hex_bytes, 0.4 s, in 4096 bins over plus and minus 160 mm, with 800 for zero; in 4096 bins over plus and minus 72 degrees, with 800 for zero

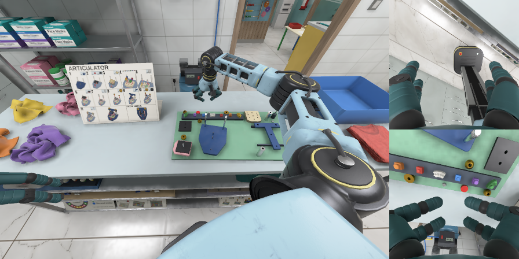R 59 444 580, -3 99 15, -98 0 -20, 29, tips 19 -23 109, 19 22 109, -19 22 109, -19 -22 109. L -344 299 52, 0 100 0, 84 0 55, 112, tips 19 66 131, 19 -66 131, -19 -66 131, -19 66 131. Base. Head -33 50. Camera 574, 0 76 64, 100 0 0

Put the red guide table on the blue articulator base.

74889A9D08117AC860B5B800800800800800800800800800800800800800800800800800800000800800800800800800800800800800800800800800800800800
